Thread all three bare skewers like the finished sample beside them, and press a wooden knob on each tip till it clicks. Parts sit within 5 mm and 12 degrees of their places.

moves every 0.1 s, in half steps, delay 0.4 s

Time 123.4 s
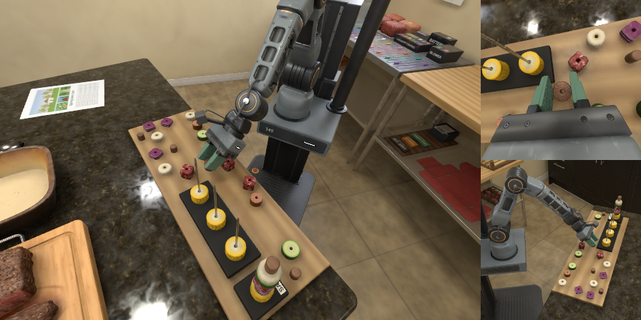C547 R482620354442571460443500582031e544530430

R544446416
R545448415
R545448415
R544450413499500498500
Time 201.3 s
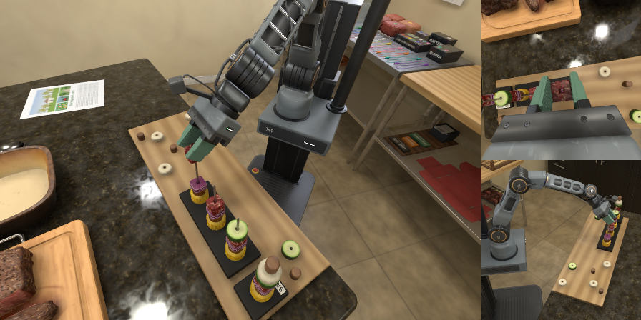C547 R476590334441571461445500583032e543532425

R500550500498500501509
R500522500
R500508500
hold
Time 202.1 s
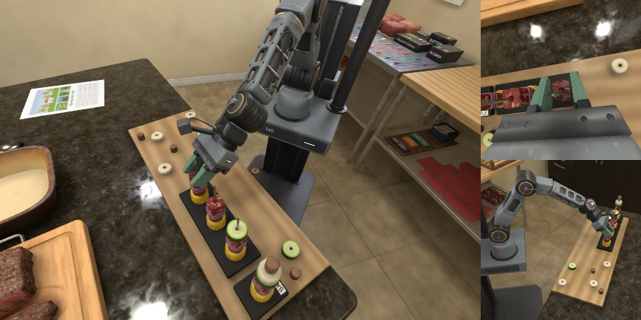C547 R476610334441570461445500583040e541535420

R512486506500500500511
R528472512
R546462517
R558460513
R567466502502496499500
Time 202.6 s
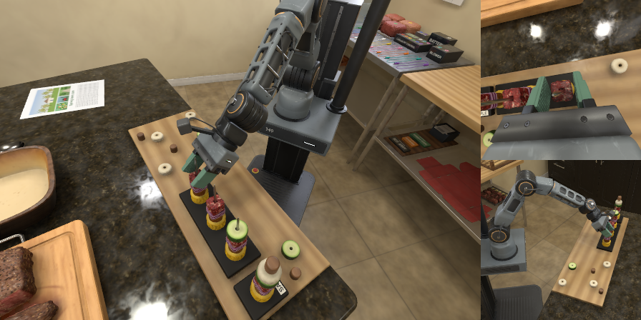C547 R477610334441570461445500583041e541535421

R572476489502492499500
R573490476500488500500
R575502465499484498500
R579514452499482498500
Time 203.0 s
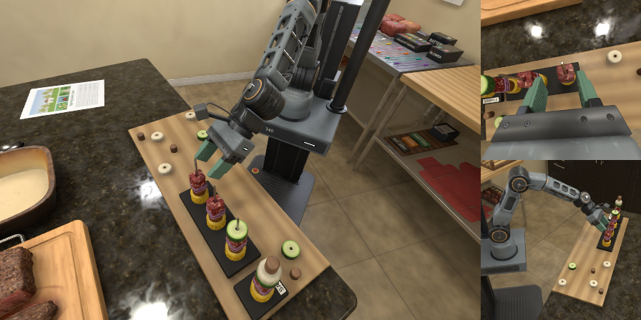C547 R488601336441570460444500583052e547530427

R581526441500480500500
R578536434500480500500
R575542429500480500500
R571546426500480500500
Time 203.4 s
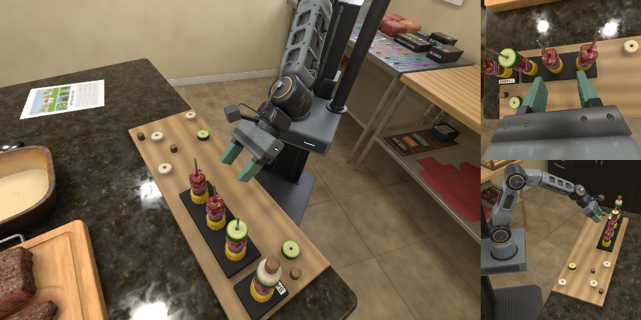C547 R504601330446571454435500576052e552530427

R570548425500478500500
R562548428500482500500
R554546433499486498500
R539538448499492498500
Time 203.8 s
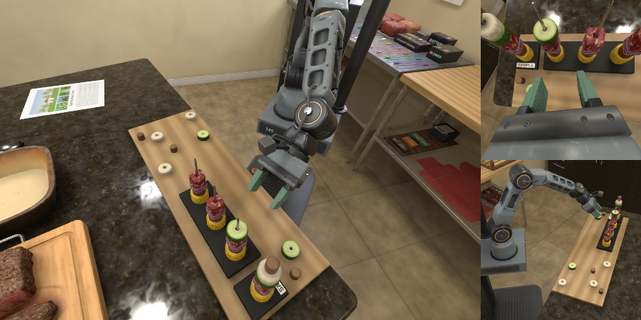C547 R520610315453571447425500566052e554535416

R528524466
R513512484
hold
hold
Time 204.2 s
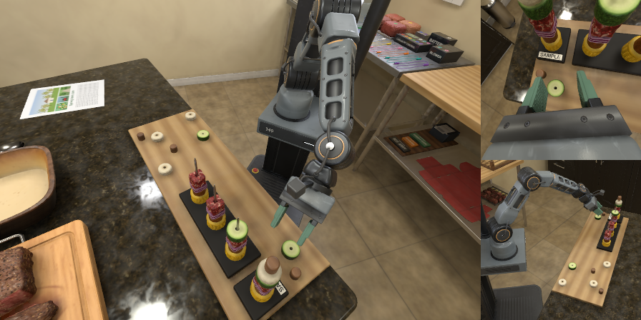C547 R532619302459571443419500558052e556543405

hold
hold
R498522501
R497542500500500500495
R497554500
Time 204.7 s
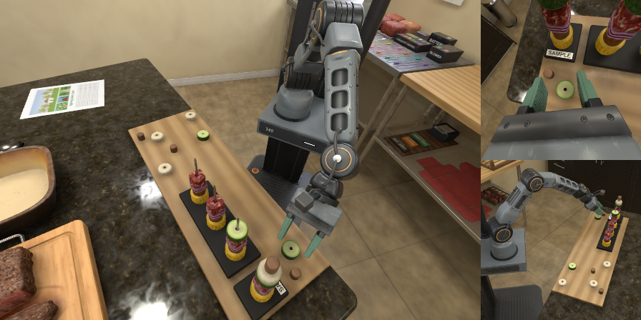C547 R533621300459571443419500558052e557544403

R497546500
R498530501
R500510500
R501500502500500500495
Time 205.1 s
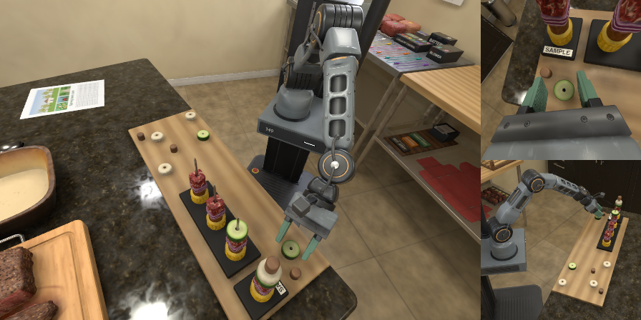C547 R533628300459571443419500558052e557547400

hold
R500500500500500500496
hold
R500500500500500500495
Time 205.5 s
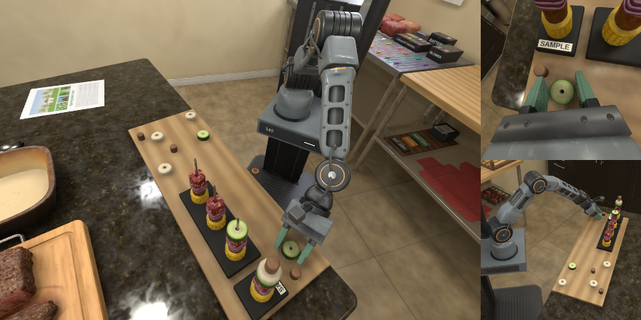C547 R533631300459571443419500558042e557548399

hold
hold
R498482501
R493460505
R480434514
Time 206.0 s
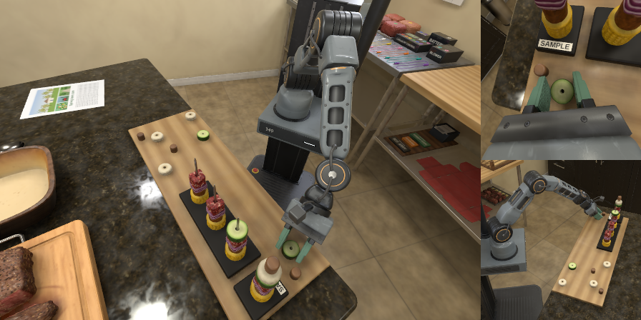C547 R533631300459571443419500558039e557548399

R466422524
R451416531500502500500
R441420538501506502500
R434424541500516500500
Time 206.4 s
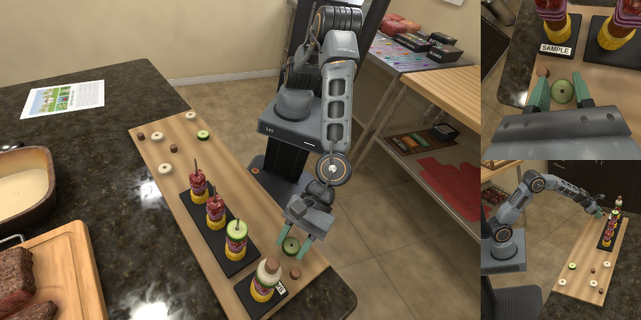C547 R531624301459571443419500558039e556545403

R430428546500526500500
R425432547500532500500
R423434546500532500500
R425438543500530500500
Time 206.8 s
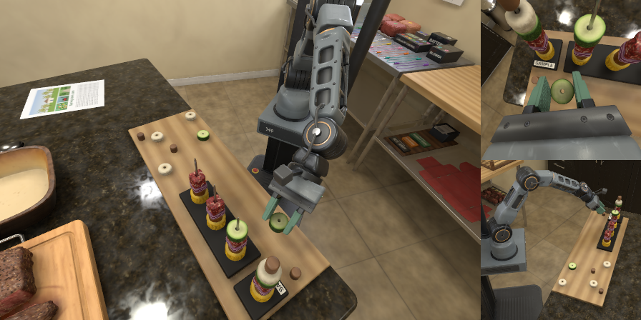C547 R520607308456571445422500562039e553537413

R427444536500526500500
R442458521501516502500
R459476507501508502500
R478490500
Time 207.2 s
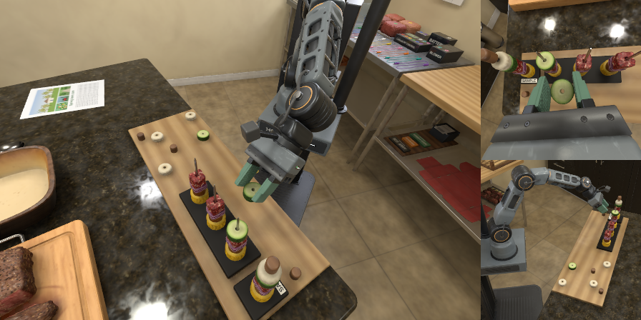C547 R504593318445571455437500578039e551533419

R493496500500500500500
hold
hold
R489502491
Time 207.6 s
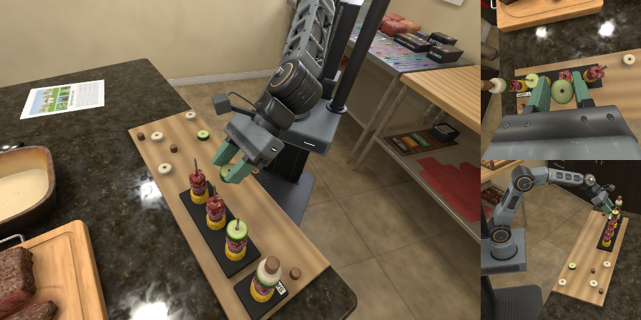C547 R495587320441571460444500583039e548533419

R476502483
R469504480
R473504482
R482504488
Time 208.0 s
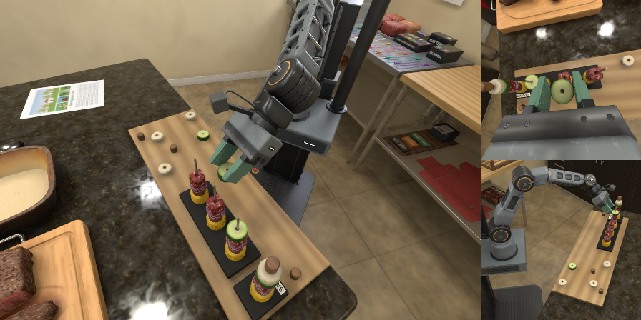C547 R494587320442571460443500582039e548534419

R491508494
R498512497
R500518500
R500530500
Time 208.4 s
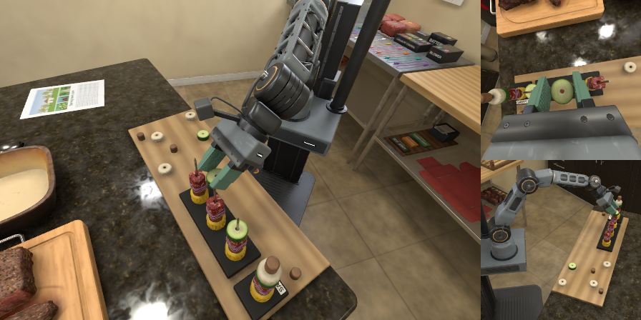C547 R489588316442571460443500582039e545537415

R500538500
R500550500
R500554500
R500548500
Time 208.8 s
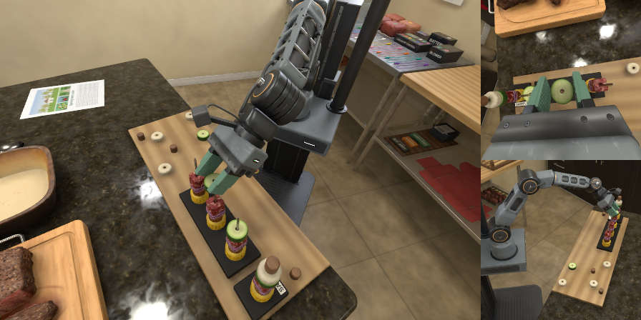C547 R488592316442571460443500582039e545537414

R500532500500500500511
R500516500
hold
hold
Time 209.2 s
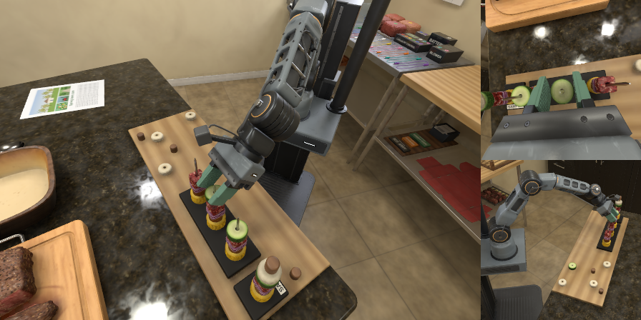C547 R488602316442571460443500582039e544539412

hold
hold
R515490514
R531482530500502500500
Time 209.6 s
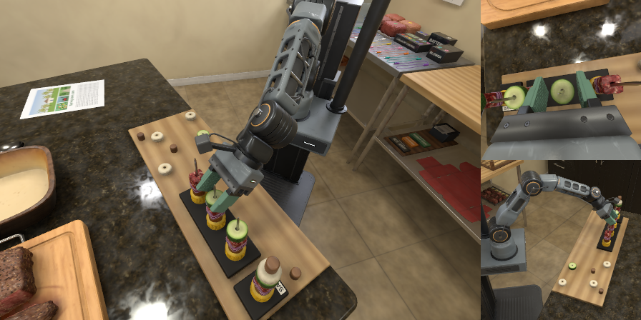C547 R488605316442571460443500582050e544540411

R538476554500508500503
R531482573500512500500
R508492592500514500500
R484502604500514500500
R459512606500516500500
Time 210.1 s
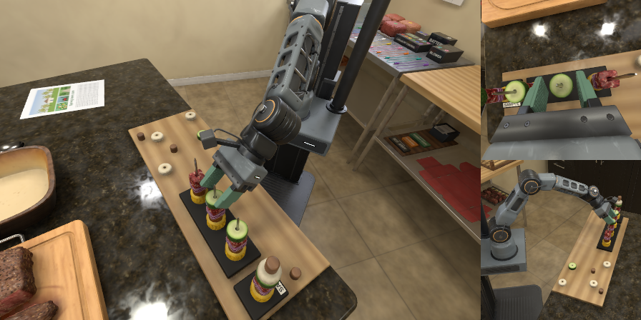C547 R492602320441571460444500583050e547535417

R445520604500518500500
R443528603502518499500
R445532604502518499500
R451534605500518500500
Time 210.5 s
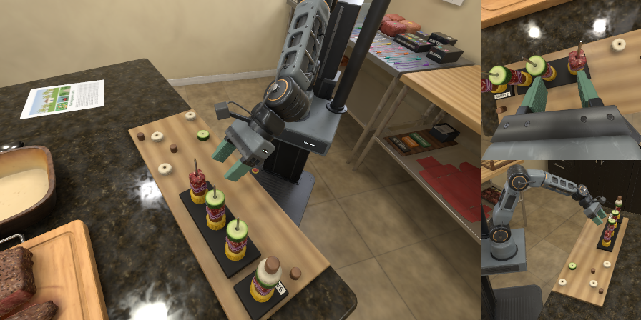C547 R493601339438570466452500588053e550529430

R458536607500518500500
R463540608501518502500
R468540608501518502500
R473540604500518500500
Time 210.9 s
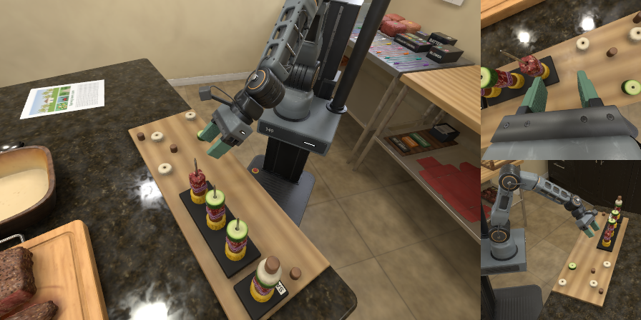C547 R481607361434571474464500593053e549526438

R478538598500516500500
R485530576500512500500
R491522553503508500500
R497510527
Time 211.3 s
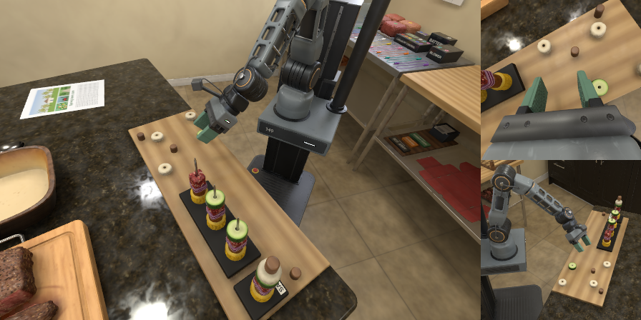C547 R474614380431570482474500597053e549525442

hold
R500500500
hold
R499504498
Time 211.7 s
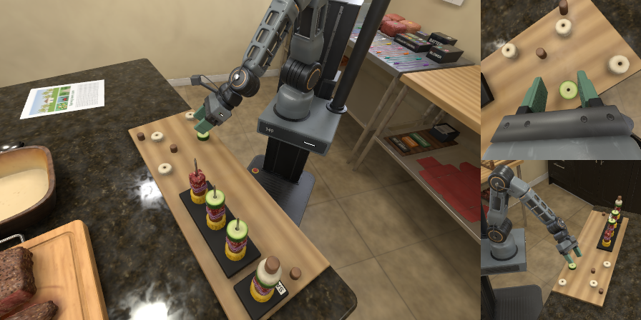C547 R471620398430571488483500599053e549525445

R499522498
R499542498497500500495
R500552500
R500546500
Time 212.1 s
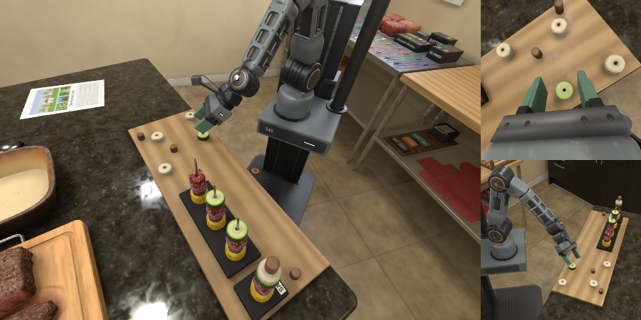C547 R471621398430571489484500599053e548525445

R500528500500500500495
hold
hold
R502498499500500500495
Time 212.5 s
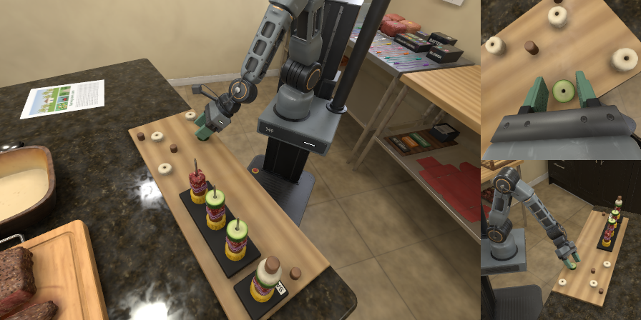C547 R471630398430571488484501599048e543527440

hold
R500500500501500502495
hold
hold
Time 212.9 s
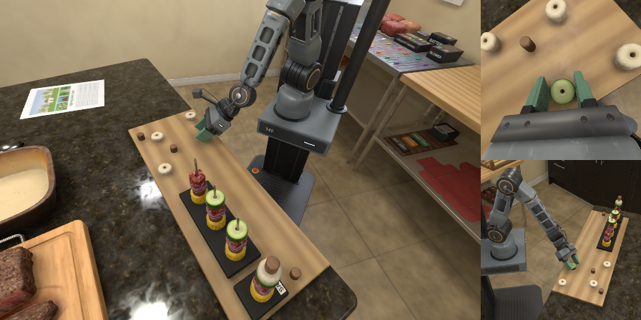C547 R471631398430571488484501599041e542527439

hold
R502488499
R502474496499498498500
R504460488499496498500
